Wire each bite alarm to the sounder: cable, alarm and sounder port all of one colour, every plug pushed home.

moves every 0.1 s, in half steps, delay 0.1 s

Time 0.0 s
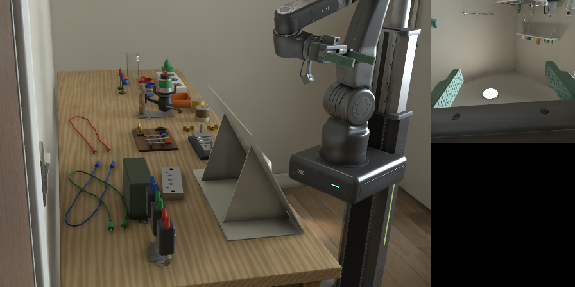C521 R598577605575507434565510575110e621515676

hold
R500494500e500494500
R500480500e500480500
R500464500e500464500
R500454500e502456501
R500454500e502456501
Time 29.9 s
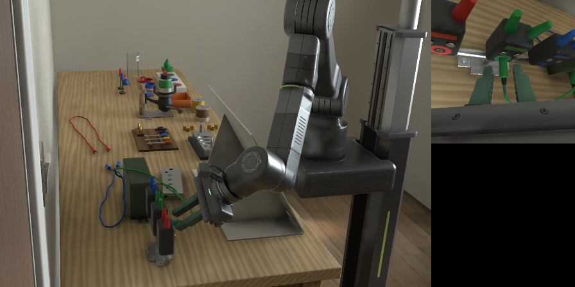C521 R485651528427565518476450583026e555542568

R527434508495514496500
R512436529492524493500
R493446551489532489500
R479460565490534487500
R472468571490534487500
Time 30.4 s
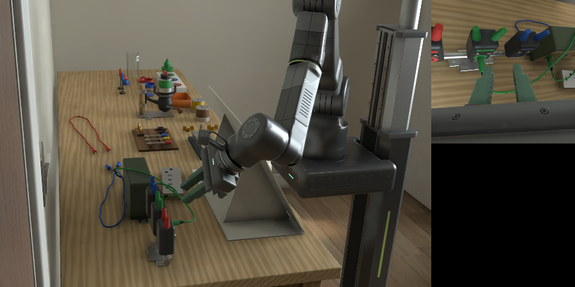C521 R487636537437572529492457590026e557532578

R468476576487536489500
R464480580487536490500
R460486585488536491500
R457492588488536491500
R451500592486536492500
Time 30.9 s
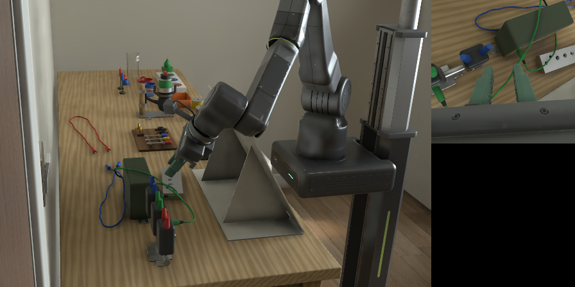C521 R476632558456581538519468593026e549526589

R449506596486534492500
R447510597487534495500
R445512597486534497500
R446516595486534497500
R446520595486532499500
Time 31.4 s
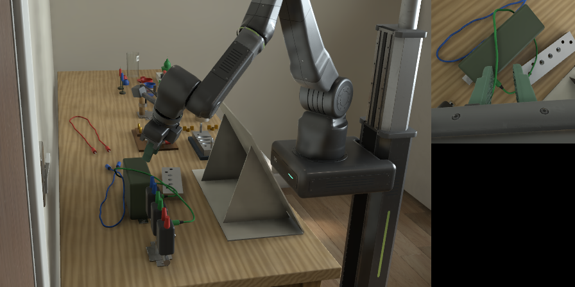C521 R462636583472588538546478586026e537525600

R447522595487532499500
R448522594487532499500
R446526593487532501500
R446528593487530501500
R449530592487530501500
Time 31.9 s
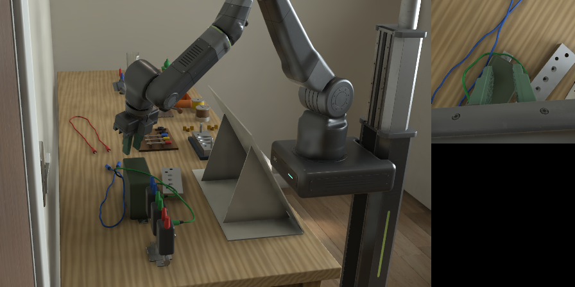C521 R447643607483593533570488571026e523529611

R450534590486530503500
R450534590486530503500
R452534589486530503500
R458530578488526504500
R466526564492520503500
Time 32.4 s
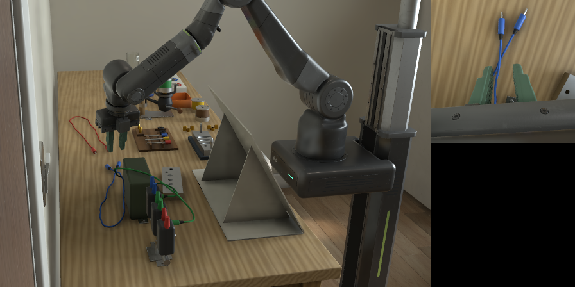C521 R434652631489596524586497550026e510536623

R475518546495514502500
R484512530495510502500
R494506515
R500500506
hold
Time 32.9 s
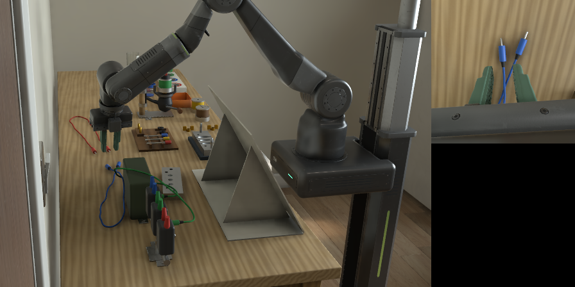C521 R429655638490597522590500543026e506539627

hold
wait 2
R503498499
R503500497
hold
hold
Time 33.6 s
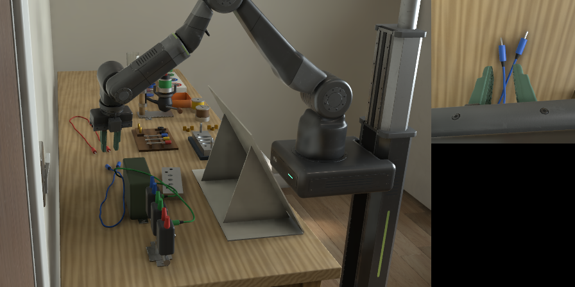C521 R430655638490597522590500544026e506539627

hold
R498522506500502500495
R494548510
R493562512
R493558512
R496544509
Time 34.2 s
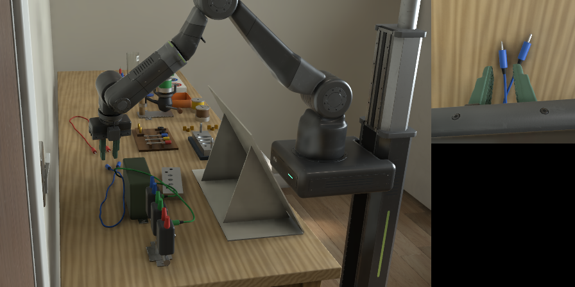C521 R428665640490597522590499543021e500546627

R497530507
R499518504
R500512504
hold
R502500501
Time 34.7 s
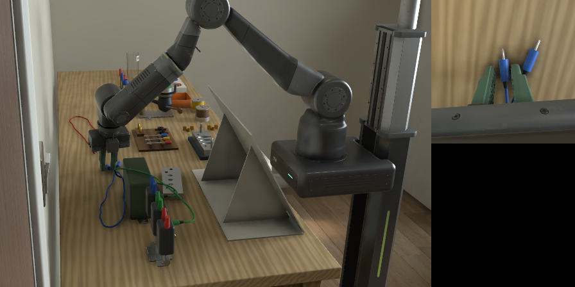C521 R427672641490597522590500543021e497549627

hold
R502498501500500500479
hold
hold
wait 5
R501480498
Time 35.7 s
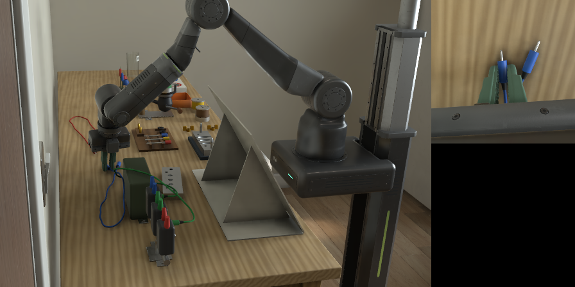C521 R427672641490597522590500543011e497549627

R503460499
R509438495497496501500
R519426490493488502500
R533424481487478499500
R544430474483472500500
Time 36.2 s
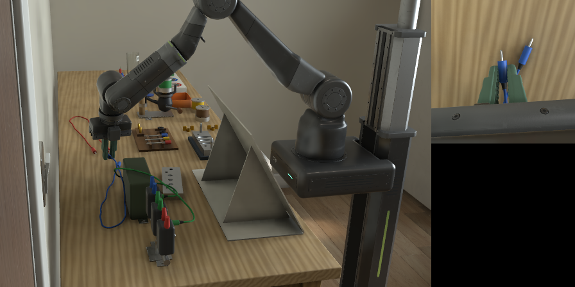C521 R430659639488598518588502548011e507537629

R550440470480468501500
R553450469482466502500
R554460467482466502500
R555468464481466503500
R557476464483466504500
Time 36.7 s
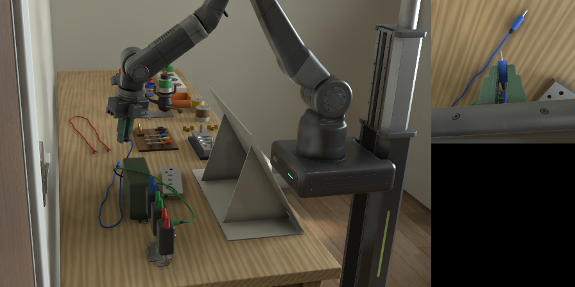C521 R443645631484599497569513571011e522523632

R560482463483466504500
R558488461483466506500
R557494460484466509500
R555500457486466509500
R554506455486466509500
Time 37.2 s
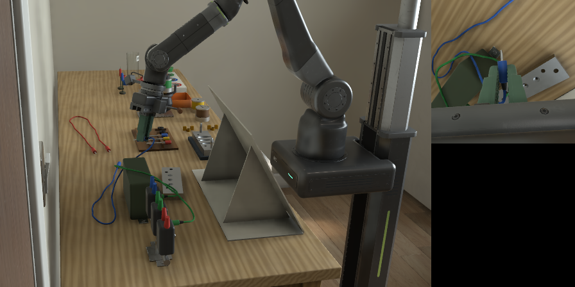C521 R458642621482596477543528586011e532516634

R551512451487466510500
R548518448487466512500
R541524445488466515500
R532530442487468516500
R524538439487468516500
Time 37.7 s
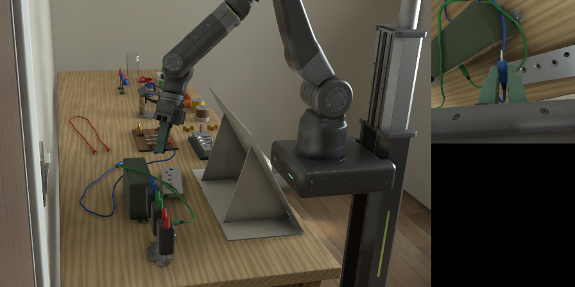C521 R470647607481590461511542590011e533517631

R520546439489470517500
R515550446491474518500
R513546456492478516500
R510536469494484510500
R506524479495490507500
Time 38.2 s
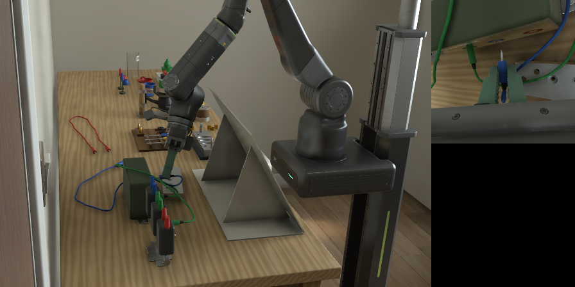C521 R474659593479583449484549586011e522524626

R504510489
R503502497499498502500
R502498501
hold
hold
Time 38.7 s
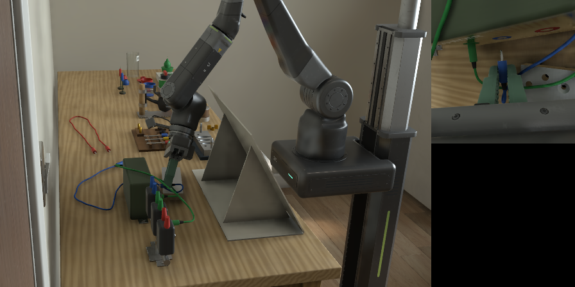C521 R474662591478582447480550584011e521525626

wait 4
R501500503501494492500
R503502503502490484500
R503504503504490484500
R504502501505494487500
R502500501503496493500
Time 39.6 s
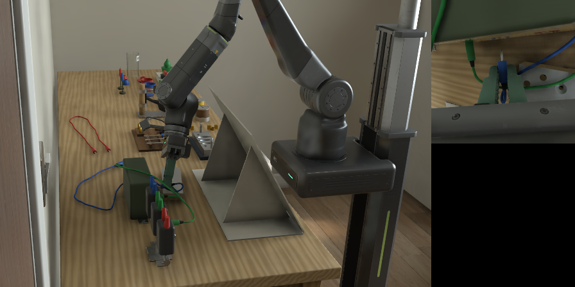C521 R474662591490584447479550584011e519527625

R502498501
hold
R502498501
hold
R502500501499502502500
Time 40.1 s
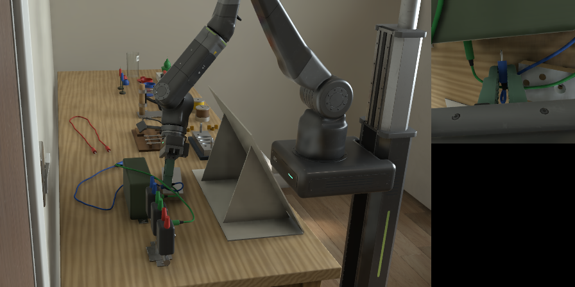C521 R474662591492585448480550584011e519527625

R498500499497504507500
R497500497496508516500
R495500496495510517500
R493500497497508514500
R488500497
